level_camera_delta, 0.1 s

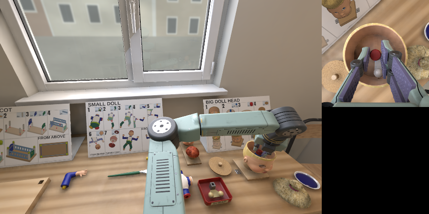R 437 432 415, 29 87 40, 81 0 -59, 20. Base. Head 20 28. Camera 574, 0 47 88, 100 0 0

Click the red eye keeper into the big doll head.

R501500500499500501514 B500500500 E499500
